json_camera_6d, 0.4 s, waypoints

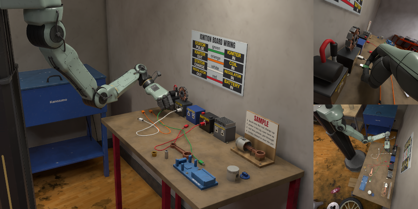R 66 31 1954, 39 87 29, 43 11 -89, 0, tips 22 44 127, 24 68 131, 8 54 76, -13 52 67. Base. Camera 734, 0 -94 -35
{"arm": {"position": [0.066, 0.031, 1.954], "rotation": [0.811, -0.477, 0.337, 0.435, 0.107, -0.894], "gripper": 0.000, "thumb": [0.022, 0.044, 0.127], "index": [0.024, 0.068, 0.131], "middle": [0.008, 0.054, 0.076], "ring": [-0.013, 0.052, 0.067]}, "base": [0.000, 0.000, 0.000]}

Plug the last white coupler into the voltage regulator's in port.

{"arm": {"position": [0.051, 0.032, 1.967], "rotation": [0.800, -0.497, 0.335, 0.469, 0.170, -0.866], "gripper": 0.000, "thumb": [0.024, 0.051, 0.125], "index": [0.026, 0.058, 0.125], "middle": [0.008, 0.053, 0.076], "ring": [-0.013, 0.052, 0.067]}, "base": [0.000, 0.000, 0.000]}
